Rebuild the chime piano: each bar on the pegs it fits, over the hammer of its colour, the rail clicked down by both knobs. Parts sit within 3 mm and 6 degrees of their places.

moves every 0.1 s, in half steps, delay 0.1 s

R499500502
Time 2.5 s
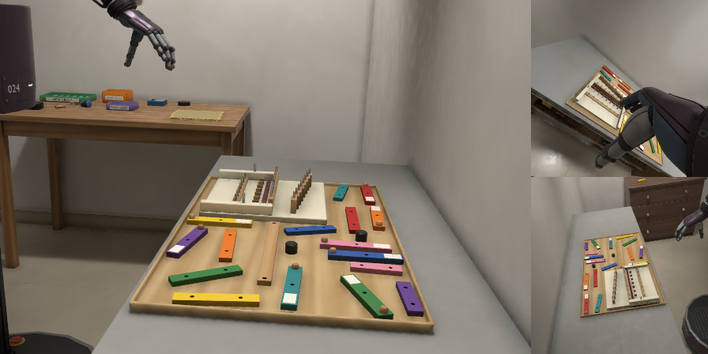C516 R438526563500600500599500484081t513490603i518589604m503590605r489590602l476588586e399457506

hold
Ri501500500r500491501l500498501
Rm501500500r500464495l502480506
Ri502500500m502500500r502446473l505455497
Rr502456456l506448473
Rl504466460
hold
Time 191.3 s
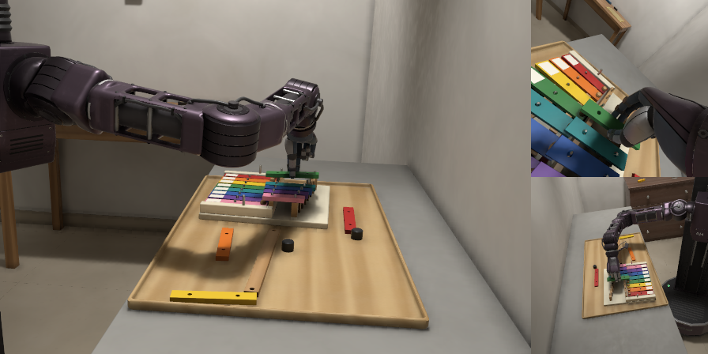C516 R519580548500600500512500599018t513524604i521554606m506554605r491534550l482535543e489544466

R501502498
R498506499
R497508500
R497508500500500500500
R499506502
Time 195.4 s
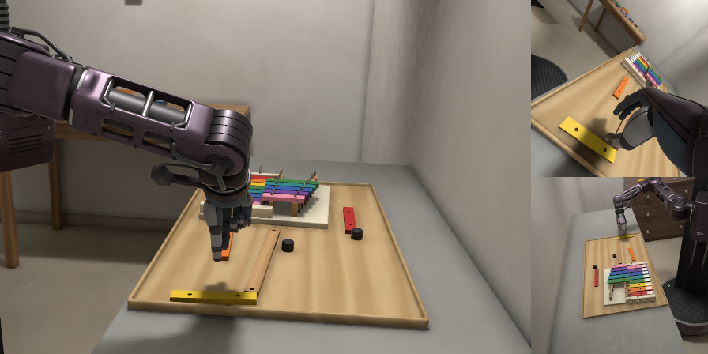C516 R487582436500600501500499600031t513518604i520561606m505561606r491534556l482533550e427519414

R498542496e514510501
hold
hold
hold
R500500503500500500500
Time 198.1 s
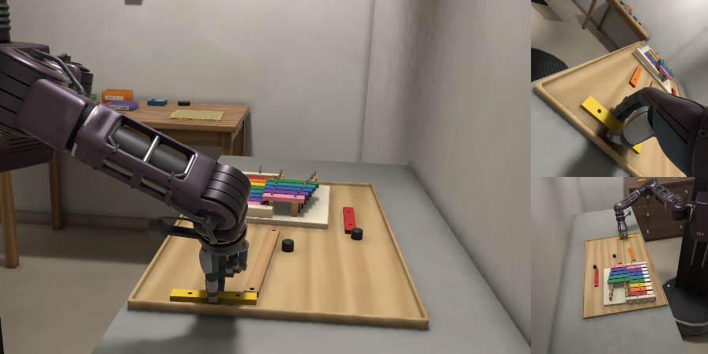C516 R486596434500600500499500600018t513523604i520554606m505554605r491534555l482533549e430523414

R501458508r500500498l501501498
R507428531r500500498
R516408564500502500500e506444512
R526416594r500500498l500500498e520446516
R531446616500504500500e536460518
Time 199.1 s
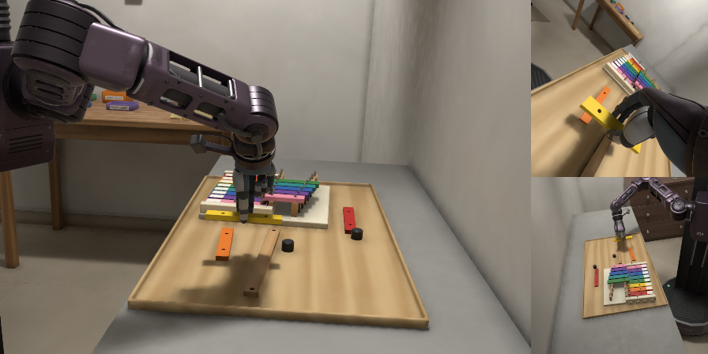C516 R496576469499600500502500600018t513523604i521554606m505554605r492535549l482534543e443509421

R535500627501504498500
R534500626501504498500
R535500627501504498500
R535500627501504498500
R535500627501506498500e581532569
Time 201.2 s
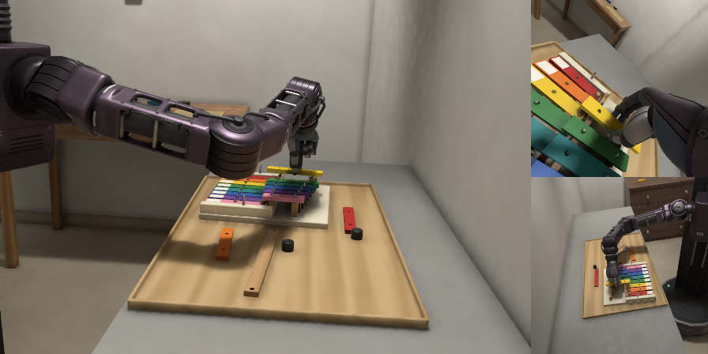C516 R521580554500600500512500599018t513523604i521554606m505554605r492535547l482535542e490551474

hold
Rr500499502
hold
Rt501511497
Rr500499501
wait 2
R497500500500496497500
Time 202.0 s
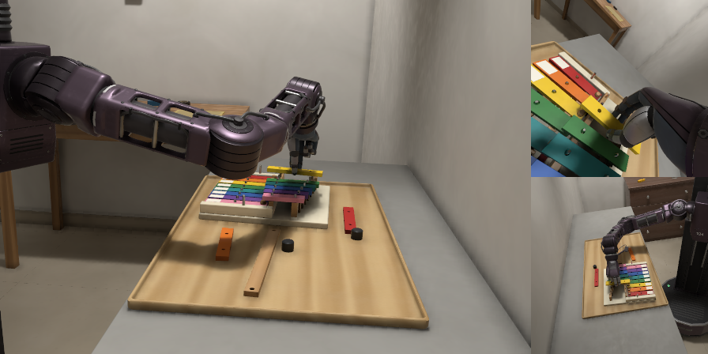C516 R521580554500600500512500599018t514523604i521554606m505553605r491533551l482535543e490551474

R497500500501492496500
R497504500
R497506500
R497508500
R497506500
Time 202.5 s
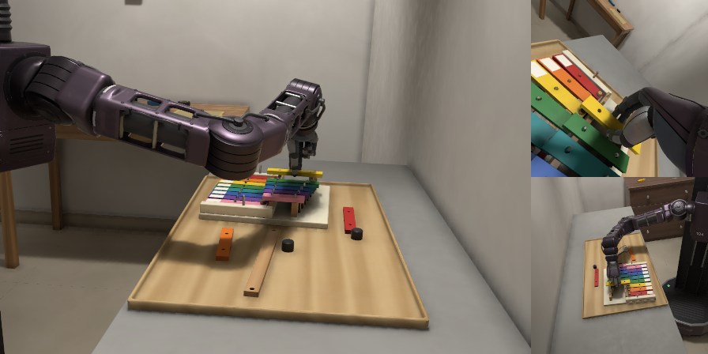C516 R521581554502600500509500600018t514523604i521554606m505553605r491533551l482535543e489551474

R497506500
R498506499
hold
hold
R499500502
hold
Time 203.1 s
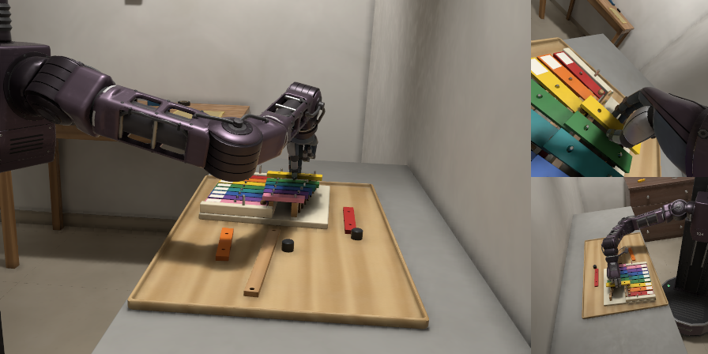C516 R521582554502600500509500600018t514523604i521554606m505553605r491533551l482535543e489552474

hold
hold
Rt500506499i499497499m500497499
Rt499500500i500499500m500499500
Rt500498500i500502500m500502500
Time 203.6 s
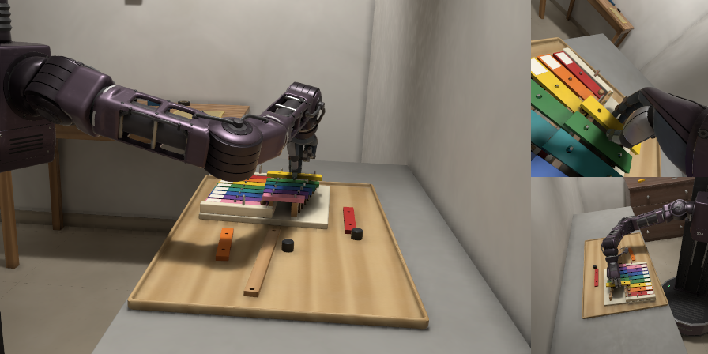C516 R521582554502600500509500600018t514523604i521554606m505553605r491533551l482535543e489552474

Rt500496500i500504500m500504500
Rt500493500i500509500m500509500r500500501l500500501
Rt500492500i500507500m500507500r500501503l500499504
Rt499493500
Rt499494500i499500500r500501503
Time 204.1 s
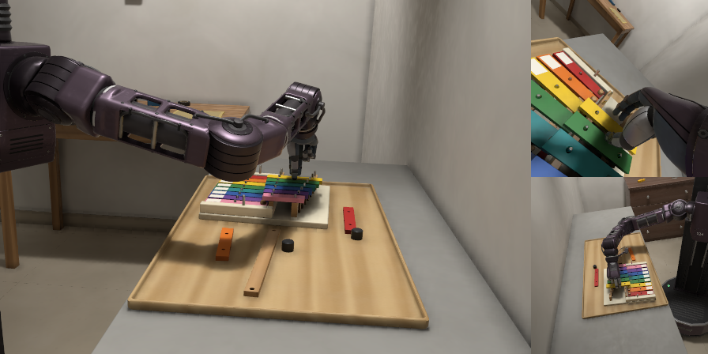C516 R521582555502600500509500600031t513517604i521562606m505561606r491533552l482534544e489552474

R497490500r500500502l501498503
R497472500l501499503
R493464489500492500500t500503500i500500499l501500503
R484470472500480500500t500505500l500500501
R472482442500462500500m500499500l500500501
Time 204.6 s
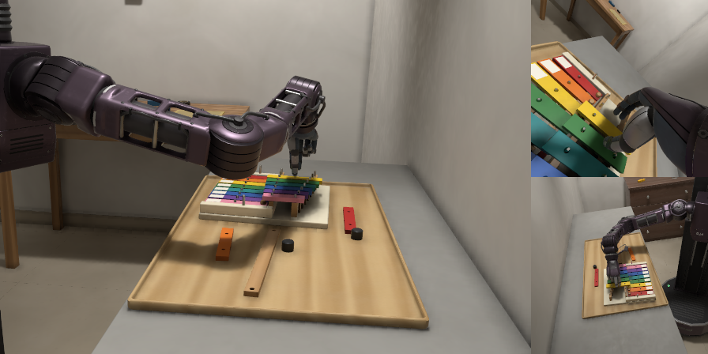C516 R520579554501600500507500600037t513512604i520562606m505562606r491534555l482533549e490550474

R456492410500440500500
R446496387500424500500
R441498380499418502500
R440498379499416502500
R440498379499416502500
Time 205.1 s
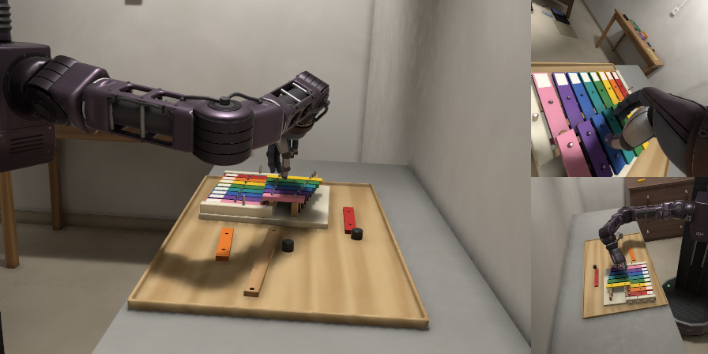C516 R510576532502600501457500590032t513517604i520562605m505561606r491534555l482533550e486540457

R438498378499418502500
R439500376498418503500e467392474
R441504378496418502500e463382492
R441508380496418502500e465388506
R448526398499428502500e475416516
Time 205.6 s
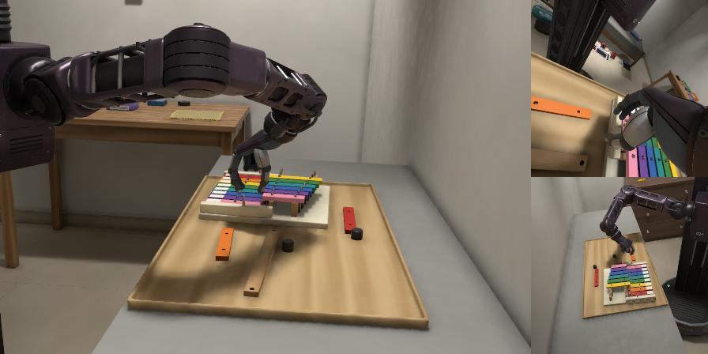C516 R495577501501600501408501540032t513517604i520562605m505561606r491534555l482533550e477512447

R460554421499444502500e494460518
R477568451499466502500e510502513
R489560479
R497540495
R497518500498500499500
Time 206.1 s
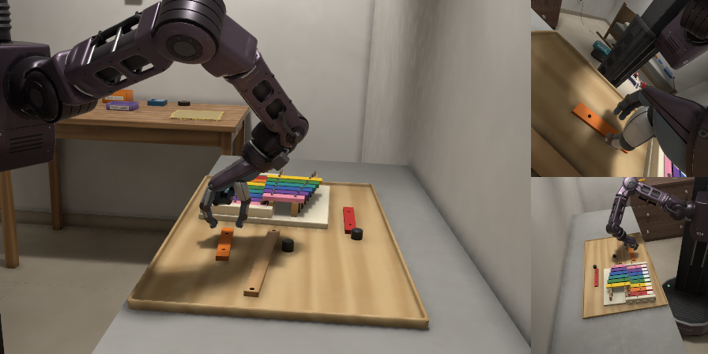C516 R487589484500600501400500501032t513517604i520562605m505561606r491534555l482533550e476503450

hold
hold
hold
R500510500
R500518500
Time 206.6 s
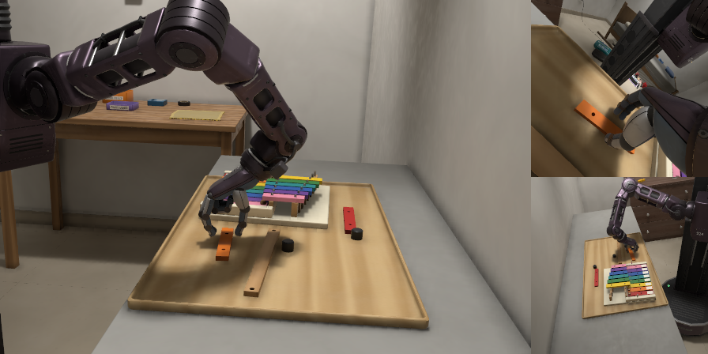C516 R487591484500600500400500501032t513517604i520562605m505561606r491534555l482533550e476505450

R499524502
R499522502
R499514502
hold
hold
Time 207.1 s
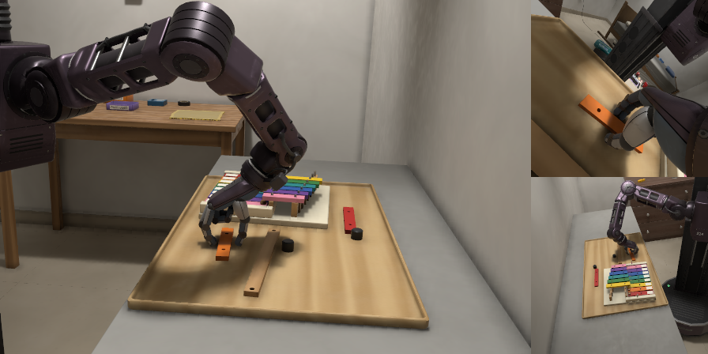C516 R487596484500600500400500501032t513517604i520562605m505561606r491534555l482533550e478509450

hold
hold
R499502502m500501499
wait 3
Rt500505500i500496500m500496500
hold
Rm500496501
R499502502t500505500i500496501m500496501
Rt500506500m500496501
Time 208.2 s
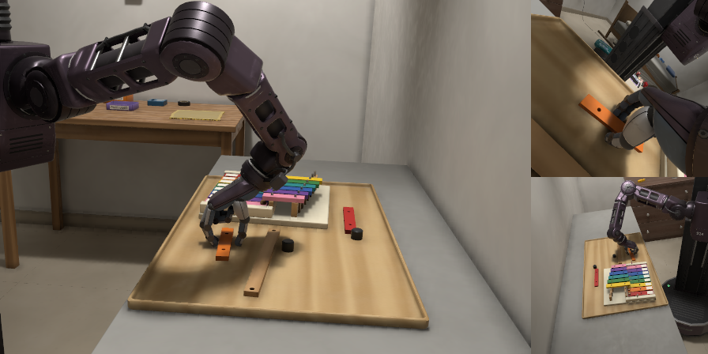C516 R487596484501600500400501501028t513518605i520559605m505559605r491534555l482533550e478509450

Rt500506500i500495500m500495500
Rt500505500i500493500m500494500
Rt500500499i500493499m500494499
Rt500500499i500499499m500493499
Rt500505499i499496499m500498499
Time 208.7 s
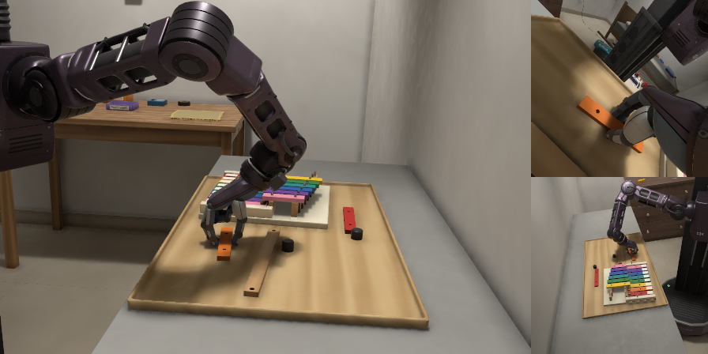C516 R487596484500600500400500501019t513522605i520554606m505555606r491534555l482533550e478509450

Rt501511498i499494499m500498499l500500499
Rt501516496i499493498m500496498r500500497l501500498
R500488500
R499460502t501513497i499492498m499495498l501500498
R503428512500506500500m499494498r500500498l501500498e482456504
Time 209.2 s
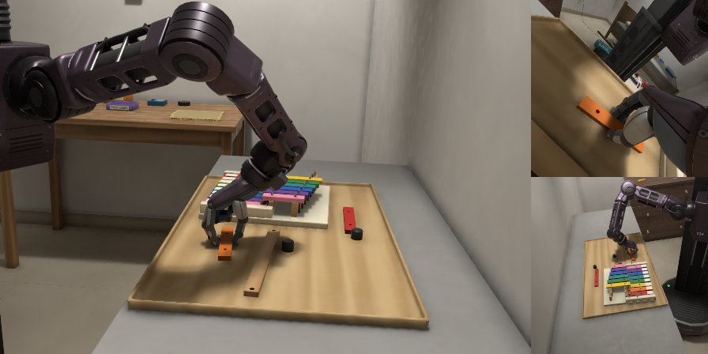C516 R487595484500600500400500501017t512523604i520553606m506554606r491534553l482533548e478508450

R511408531500518500500e481454505
R524416560500536500500r500500498l500500498e494474511
R540446592500556500500e514504518
R551476614500570500500r500500498l500500498e532528530
R555494624500578500500e537538534
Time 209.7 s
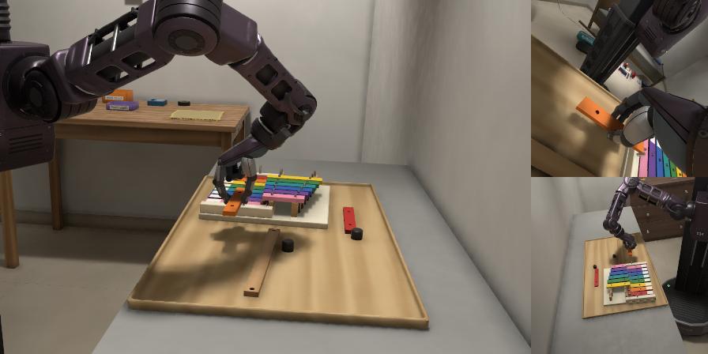C516 R492577495500600500403500523017t512523605i520553606m505554606r492533551l482533545e476501452

R554500626500578500500e536554526
R554502626501580498500m500495498r500501498l500501499e535568520
R556500623501580498500e534558532
R556500623503580500500e529528548
R557500626504580498500e525504565
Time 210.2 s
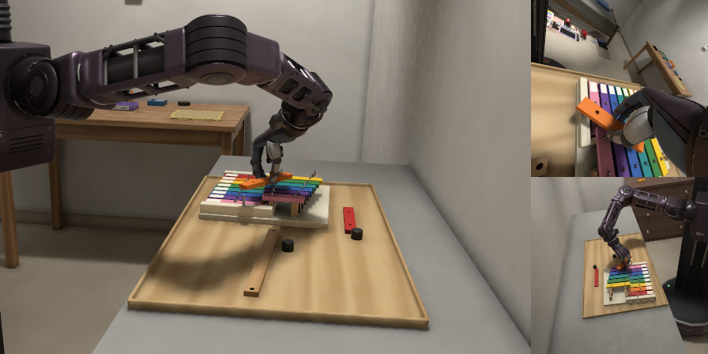C516 R504577522500600498432501574017t512523605i521553606m505554606r492534549l482533544e484512460

R557500626502580497500e521490577
R553500620502576497500e515480588
R546500610502568497500
R536502584502552497500
R521504547502532497500e502496542
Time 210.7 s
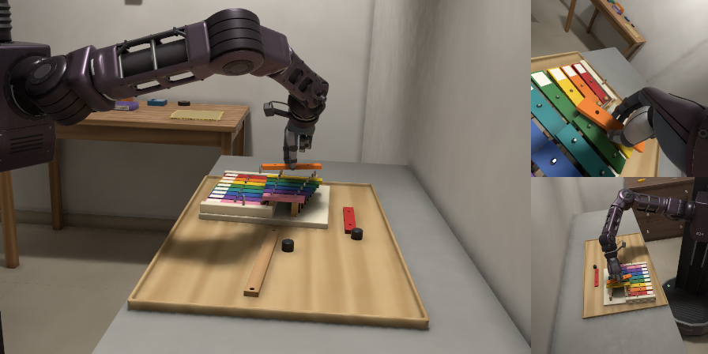C516 R519577555499600499498501600017t512523605i521553606m505554606r492534548l482534543e489509481

R509510517e505510514
R503518502
R498518499
R497510500
R497502500
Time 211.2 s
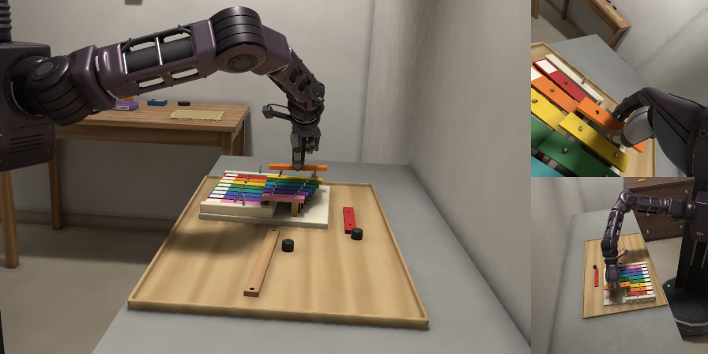C516 R522580561500600500512500599017t512523605i521553606m505554606r492534548l482534543e489509487

Rt503513496r500501499l500501499
hold
R498498499500502500500
hold
R497498500500500500500t501511497i499494498r499499502
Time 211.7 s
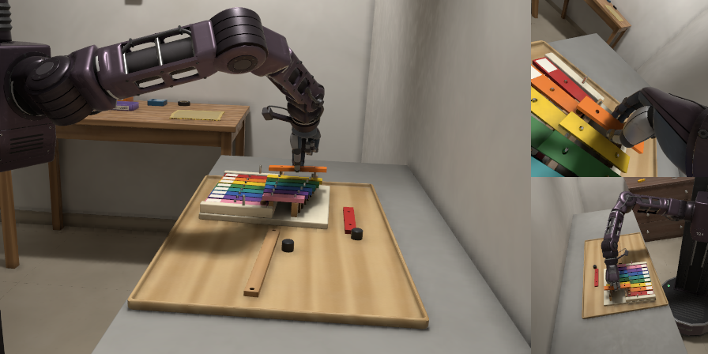C516 R522580562500600500512500599017t513523605i521553606m505554606r492535547l482535543e490509487

hold
hold
Rr500500502
hold
Ri499495498r500499502
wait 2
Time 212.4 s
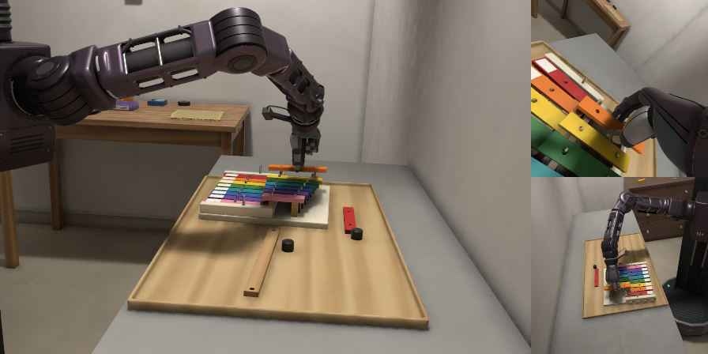C516 R522580561500600500512500599018t513523604i521553606m505554606r491534550l482535543e490509487

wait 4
R496498499
hold
hold
hold
R496498499
R494498498501502498500
